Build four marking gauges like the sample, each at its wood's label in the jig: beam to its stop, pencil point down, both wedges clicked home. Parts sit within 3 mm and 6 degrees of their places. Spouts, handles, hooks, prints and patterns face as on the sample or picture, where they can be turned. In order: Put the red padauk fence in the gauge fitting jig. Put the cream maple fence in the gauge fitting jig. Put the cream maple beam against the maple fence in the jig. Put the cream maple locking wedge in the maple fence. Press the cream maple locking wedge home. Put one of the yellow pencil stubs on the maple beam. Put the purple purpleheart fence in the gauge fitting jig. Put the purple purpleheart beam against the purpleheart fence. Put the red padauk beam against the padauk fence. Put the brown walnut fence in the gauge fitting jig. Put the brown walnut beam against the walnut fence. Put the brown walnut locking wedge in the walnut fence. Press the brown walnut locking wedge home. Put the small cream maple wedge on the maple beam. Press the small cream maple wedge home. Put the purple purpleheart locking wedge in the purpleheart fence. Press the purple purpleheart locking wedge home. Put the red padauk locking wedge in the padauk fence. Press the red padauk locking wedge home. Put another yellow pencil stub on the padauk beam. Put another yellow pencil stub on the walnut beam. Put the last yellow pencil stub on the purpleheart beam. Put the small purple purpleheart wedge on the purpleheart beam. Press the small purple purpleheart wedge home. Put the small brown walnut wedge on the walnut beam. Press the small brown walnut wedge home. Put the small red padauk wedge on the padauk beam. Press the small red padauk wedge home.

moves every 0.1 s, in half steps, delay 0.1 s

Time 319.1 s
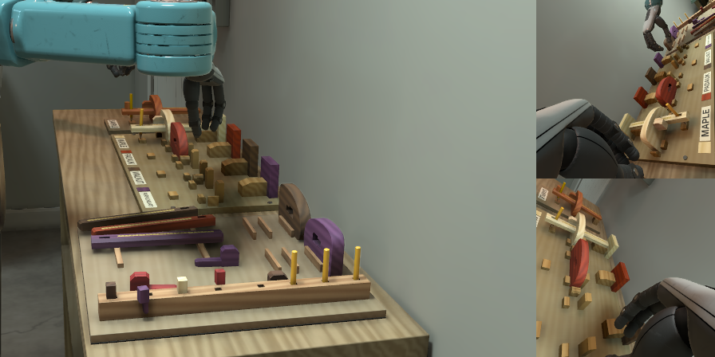C516 R480571579501600505543495590031t515524624i524570625m507570625e473523479 L420564687524596488415526545005t515463624i521444625m504443625e329542675

R561500397497530499500
R560500395498530501500
R561500397498530501500e437520437
R559500397498530501500e441522447
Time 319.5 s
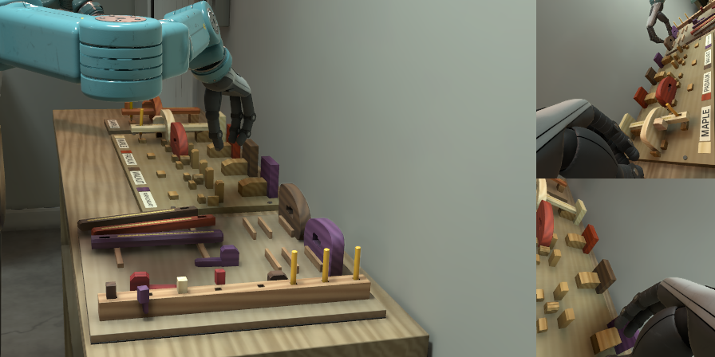C516 R493571557502600504562496579031t515524624i524570625m507570625e459527463 L420564687524596488415526545005t515463624i521444625m504443625e329542675

R559500397498530501500e445520456
R561500397498530501500e448516463
R561500397497532499500e454512472
R561500397497532499500e460510478
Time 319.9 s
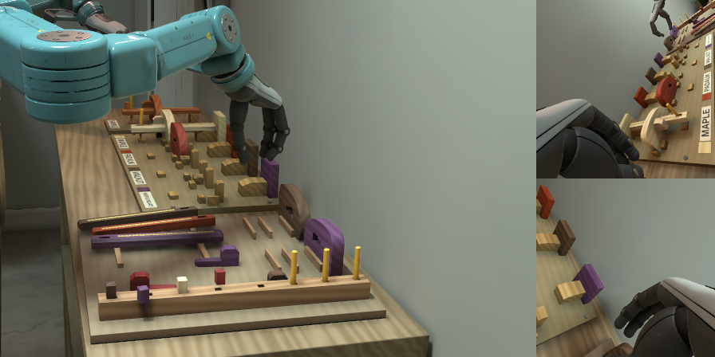C516 R505571535502600503577497563031t515524624i524570625m507570625e448531455 L420564687524596488415526545005t515463624i521444625m504443625e329542675

R561500397498530501500e466510482
R561500397498530501500
R559500397498530501500
R555506403498528501500
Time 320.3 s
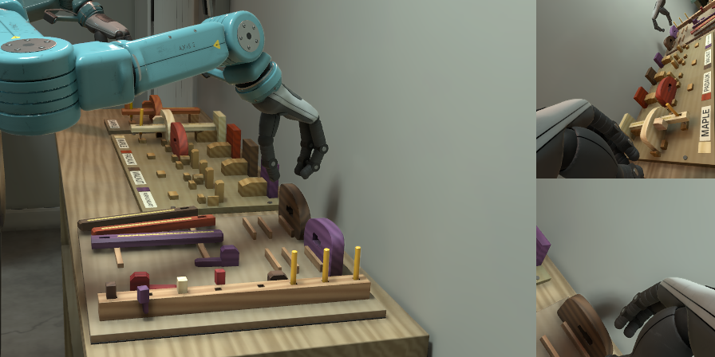C516 R518571514502600501589498545031t515524624i524570625m507570625e442532453 L420564687524596488415526545005t515463624i521444625m504443625e329542675

R551512414499526498500e495506498
R537518437499520498500
R522520460497512499500
R511514480
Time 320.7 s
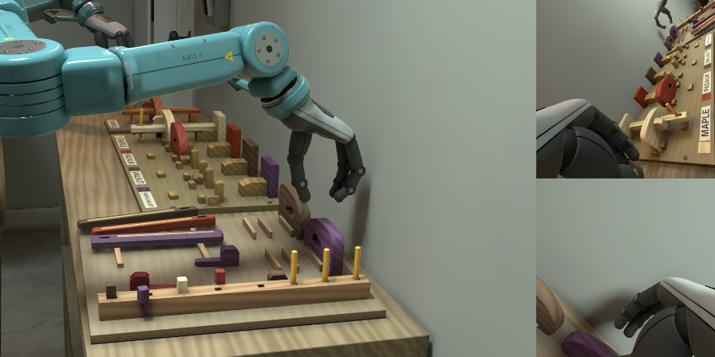C516 R527574498502600501595498530031t515524624i524570625m507570625e441532452 L420564687523596488415526545005t515463624i521444625m504443625e329542675

R504506494500502500500
hold
hold
hold
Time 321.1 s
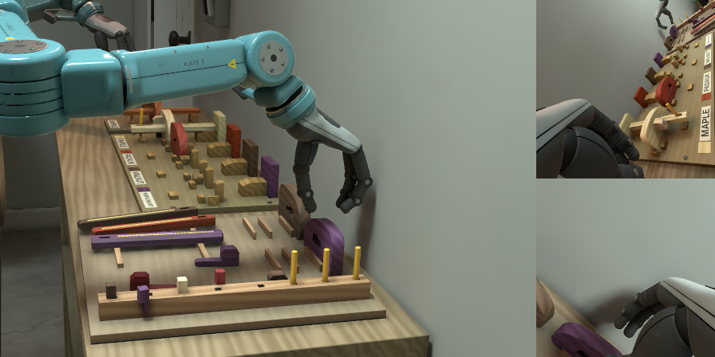C516 R528575496502600501596498528031t515524624i524570625m507570625e441532452 L420564687524596488415526545005t515463624i521444625m504443625e329542675

hold
R500506500
R498516501
R497532499
R500540500
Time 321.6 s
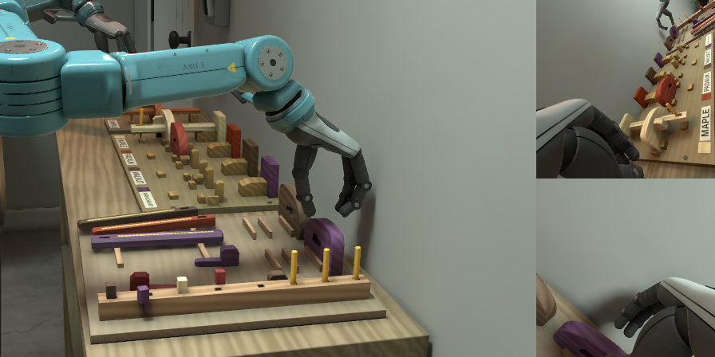C516 R527578496502600501596498528031t515524624i524570625m507570625e441532452 L420564687524596488415526545005t515463624i521444625m504443625e329542675

R502536499
R500524500
R500512500
R500504500
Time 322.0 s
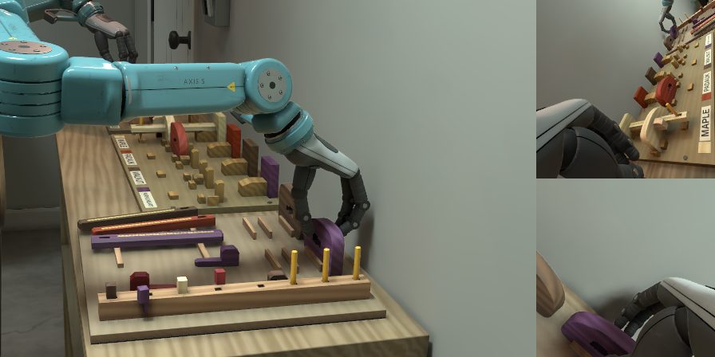C516 R528584496502600501596498528031t515524624i524570625m507570625e441532452 L420564687524596488415526545005t515463624i521444625m504443625e329542675

hold
Rt500502500i500497500m500498500
Rt500505500i500495500m500496500
hold
Rt500504500i500495500m500496500
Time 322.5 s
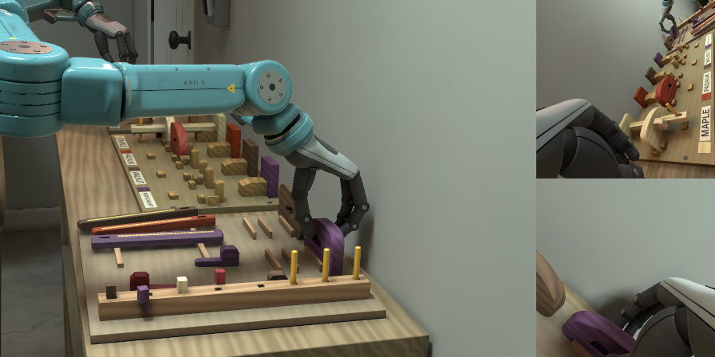C516 R528584496502600501596498528025t515527624i524566625m507567625e441532452 L420564687524596488415526545005t515463624i521444625m504443625e329542675

Rt500504500i500495500m500496500
Ri500495500m500496500
Rt500503500i500495500m500496500
Rt500499500i500499500m500496500
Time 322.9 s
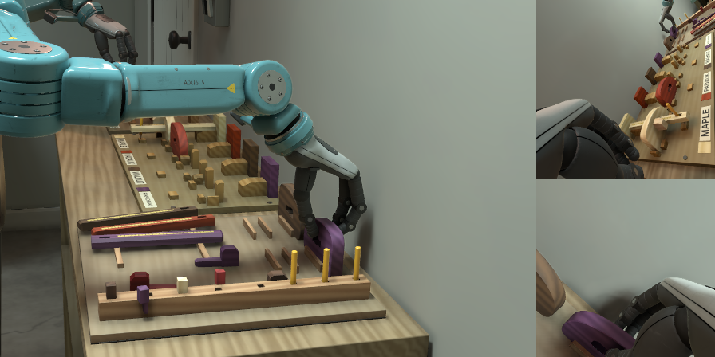C516 R528584496502600501596498528016t515531624i524561626m507562625e441532452 L420564687524596488415526545005t515463624i521444625m504443625e329542675

Rm500496500
Rt500502500i500498499m500501500
Rt501508498i499495499m500499499
Rt501514496i499493498m499497498
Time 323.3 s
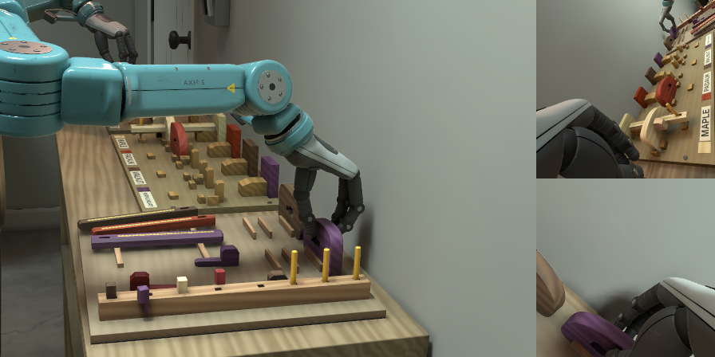C516 R528584496502600501596498528015t515530624i524560625m507561625e441532452 L420564687524596488415526545005t515463624i521444625m504443625e329542675

Rt501515495i499492497m499494497
Rt501514496
Ri498492497m500494498
hold
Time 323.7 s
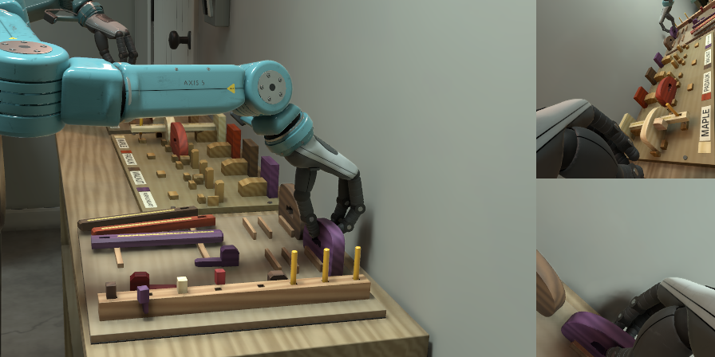C516 R528584496502600501596498528013t515532624i524559625m506560624e441532452 L420564687524596488415526545005t515463624i521444625m504443625e329542675

hold
R500484500
R498464501500498500500e500504500
R493436509500492500500e499502498
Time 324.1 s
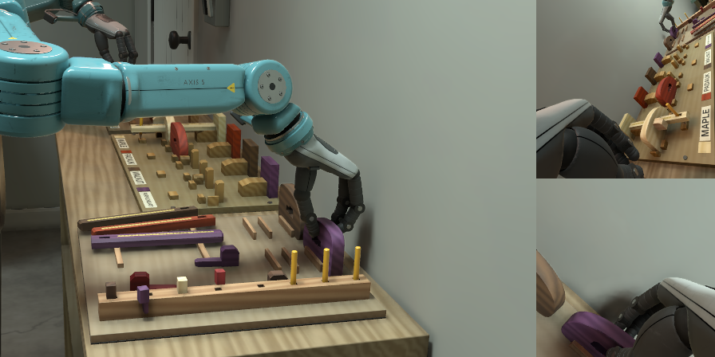C516 R528582496502600500596498528013t515532624i523559625m506560625e441533452 L420564687523596488415526545005t515463624i521444625m504443625e329542675

R485416521500484500500e504498498
R472414542500468500500
R460428560498454501500
R449454580498440501500
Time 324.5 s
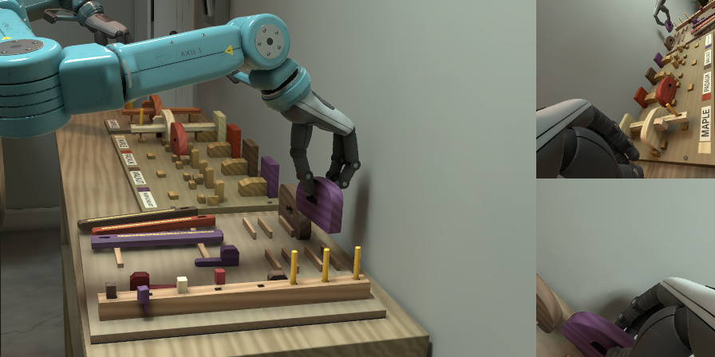C516 R523566502502600501590498544013t515532624i523559625m506560625e442532452 L420564687524596488415526545005t515463624i521444625m504443625e329541674

R440480590499432503500e519504509
R435494594501428502500
R437498593501426502500
R441500587501426502500
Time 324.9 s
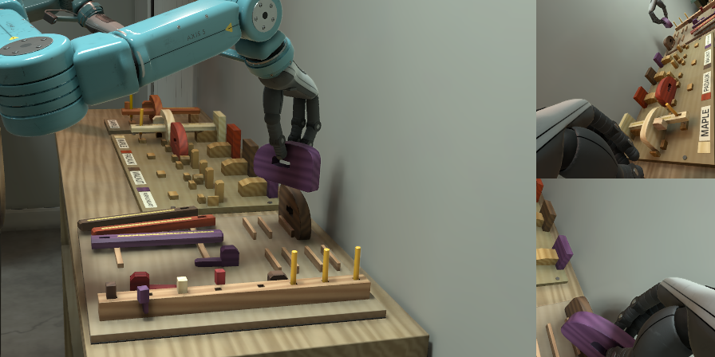C516 R511562520501600500559499581013t515532624i523559625m506560625e447531455 L420564687523596488415526545005t515463624i521444625m504443625e329542675

R448502578501426502500
R458502565500426500500
R466500553500426500500
R469500545498426501500
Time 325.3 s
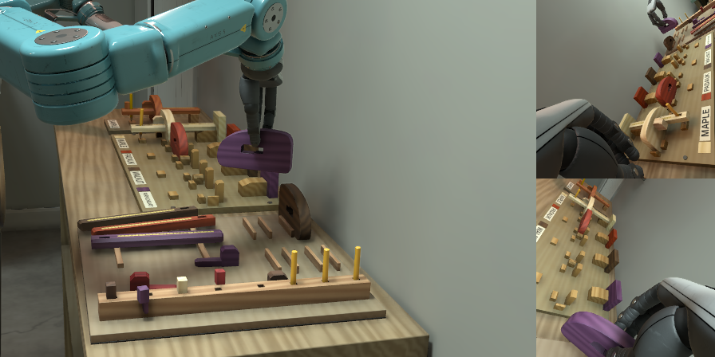C516 R501562536501600500510500600013t515532624i523559625m506560625e456528461 L420564687523596488415526545005t515463624i521444625m504443625e329542675

R472500542498426501500
R472500542500426500500
R472502542500426500500
R472502542500426500500
